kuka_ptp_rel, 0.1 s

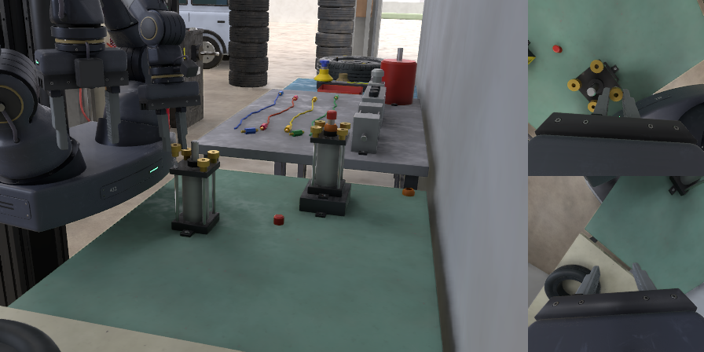R joints -38 -8 -39 120 -27 69 45, 311 -290 275, 0 0 -100, 57 82 0, 60. L joints -102 41 -65 133 36 36 155, 265 7 184, 15 -10 -98, -56 -83 0, 23. Torso joints 538. Base. Camera 814 -864 473, -36 88 -33, 92 38 3

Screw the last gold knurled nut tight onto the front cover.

L: PTP_REL {A1 0.83, A2 0.24, A3 0.99, A4 0.27, A5 0.66, A6 -0.86, A7 -0.52}
L: GRIP(1.1)
